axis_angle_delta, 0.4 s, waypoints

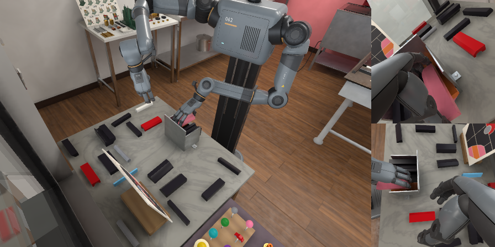R 476 -264 265, -54 -18 -82, 59 61 -53, 71, tips 17 2 124, 28 90 125, 6 90 124, -13 40 67. L 371 -119 84, -1 -4 -100, -95 32 -1, 96, tips 17 16 119, 30 -117 116, 6 -115 121, -19 -113 118. Base. Camera 1104 291 854, -63 -35 -69, -53 84 6

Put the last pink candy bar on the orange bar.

right position: 0.0 0.1 0.0; gripper: 7.1; thumb: 0.0 0.0 0.0; index: 0.0 0.0 0.0; middle: 0.0 0.0 0.0; ring: 0.0 0.0 0.0
left position: 0.0 -0.2 -0.6; rotation: 0.01 0.01 1.00 1.0; thumb: 0.1 -1.8 0.5; index: 0.0 0.6 0.3; middle: -0.1 1.4 0.3
base: 0.0 0.0 0.0
